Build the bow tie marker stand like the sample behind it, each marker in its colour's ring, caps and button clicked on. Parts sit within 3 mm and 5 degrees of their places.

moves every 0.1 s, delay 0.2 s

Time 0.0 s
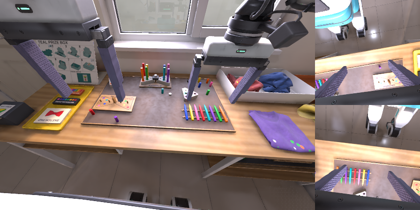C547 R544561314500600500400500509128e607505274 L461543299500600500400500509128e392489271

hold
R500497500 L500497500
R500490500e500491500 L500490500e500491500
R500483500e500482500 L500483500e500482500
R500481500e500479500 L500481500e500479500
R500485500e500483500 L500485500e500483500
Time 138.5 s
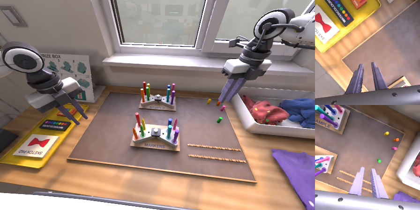C547 R576582334499600499599501516021e615512270 L418594316500600500558500582025e368525260

R517547505
R510547503
R504539501
R501529500
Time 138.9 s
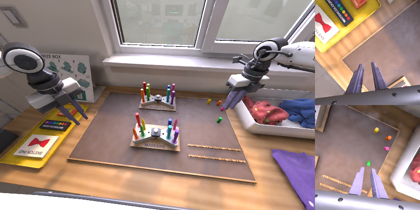C547 R588600338500600499599500515021e617520270 L418594316500600500558500582025e368525260

R500515500
hold
hold
hold
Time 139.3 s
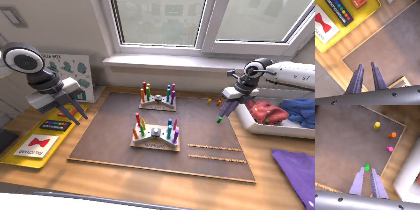C547 R589613338500600500599500515021e617526271 L418594316500600500558500582025e368525260

hold
R499507499500500500511
R498513498
R499517498
R500516499e498504503
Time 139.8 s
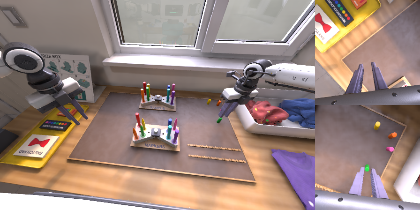C547 R589615338500600500599500515021e618526271 L418594316500600500558500582025e368525260

R500516500e498502502
R500515500e498505503
R500513500
R500510500
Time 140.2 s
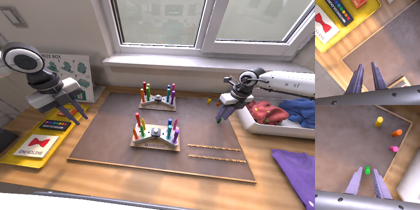C547 R589622337500600500599500515032e617528272 L418594316500600500558500582025e368525260

hold
R500501500
hold
R500500500
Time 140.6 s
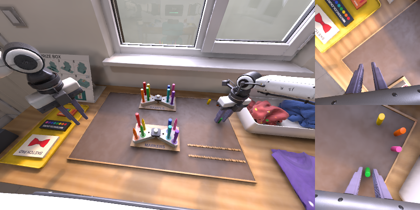C547 R589625337500600500599500515032e616530273 L418594316500600500558500582025e368525260

R500500500500500500475
hold
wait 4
R500498500
R500489500
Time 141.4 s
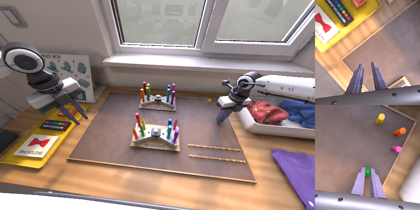C547 R589625337500600500599500515015e616530273 L418594316500600500558500582025e368525260

R499478500
R496465499
R493456498
R488452497
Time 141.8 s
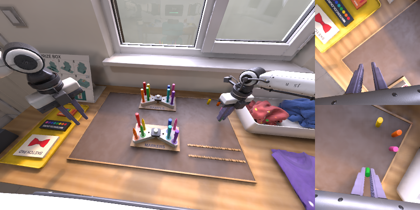C547 R588619337500600500599500515015e617528272 L418594316500600500558500582025e368525260

R480453495
R472457493e492478502
R465463491e489478504
R458471490
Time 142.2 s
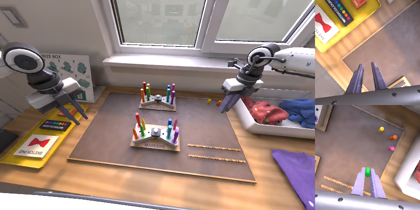C547 R582598336500600500599500515015e617520270 L418594316500600500558500582025e368525260

R454478489
R451486488
R449492488
R448496488
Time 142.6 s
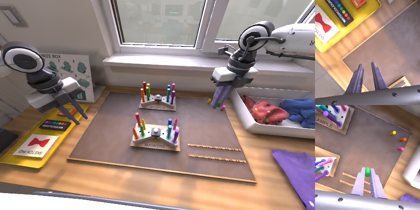C547 R563586331501600500599499515015e612512273 L418594316500600500558500582025e368525260

R449498488
R449500487e471491516
R448500487e468491516
R448500488500499501500e466494516
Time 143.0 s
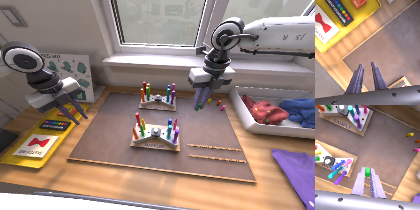C547 R541585326501600500599499515015e602509280 L418594316500600500558500582025e368525260

R449500487e465497515
R449500487e463497513
R448500488e460496511
R448501488
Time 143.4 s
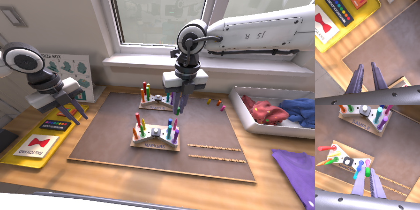C547 R518585320501600500599499516015e587506287 L418594316500600500558500582025e368525260

R449501488
R451502488
R454503488
R465506491
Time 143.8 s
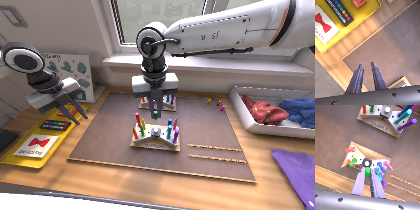C547 R496585315501600500599499516015e568505291 L418594316500600500558500582025e368525260

R478508494
R490506498
hold
hold
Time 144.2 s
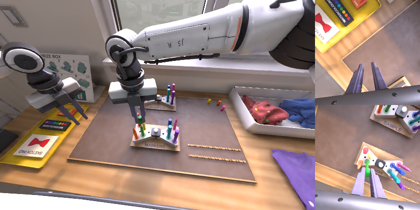C547 R483588311501600500599499516015e554506292 L418594316500600500558500582025e368525260

hold
R501506500
R501512500
R500516500
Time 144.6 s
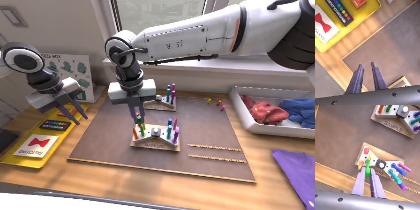C547 R482588311500600500599500516015e554507292 L418594316500600500558500582025e368525260

R500516500
R500516500
R500515500
R500513500
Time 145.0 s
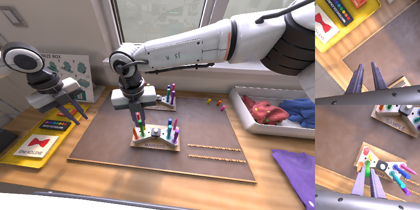C547 R483595311500600500599500516015e553510293 L418594316500600500558500582025e368525260

R500509500
hold
hold
R500501500499500500510
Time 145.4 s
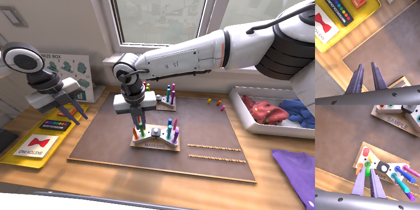C547 R482600311500600500599500516015e553512294 L418594316500600500558500582025e368525260

R500501500499500500506
hold
hold
R500498500
R500489500
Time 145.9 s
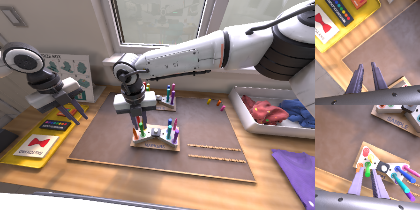C547 R483600311500600499599500516021e553513294 L418594316500600500558500582025e368525260

R502478501
R510471505
R521469509
R534477514500501500500
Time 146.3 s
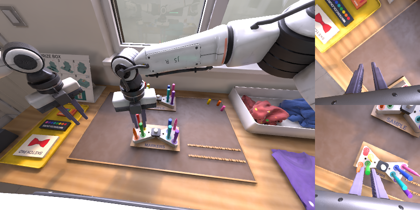C547 R483593311500600499599500516021e555509293 L418594316500600500558500582025e368525260

R544487517500503500500
R549494519500503499500
R549497520500503499500
R549499520500503500500
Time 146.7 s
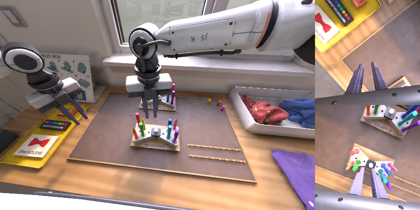C547 R496585317500600500599500514021e566506292 L418594316500600500558500582025e368525260

R549500520500503500500e533500491
R549501520500503499500
R548500520500503499500
R549500520500503500500
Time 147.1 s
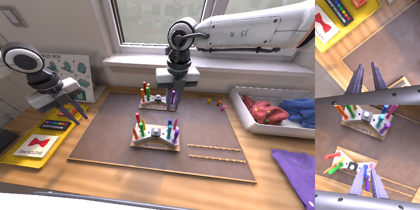C547 R518584326500600500600500510021e582506288 L418594316500600500558500582025e368525260

R549500520500503500500
R549500520500503499500
R549500520500503499500
R549500520500504499500
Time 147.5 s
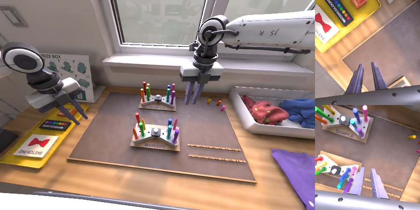C547 R539584334499600500600501505021e595509284 L418594316500600500558500582025e368525260

R549501520500504500500
R548501520501503500500
R548500520501503499500
R548501520500503499500
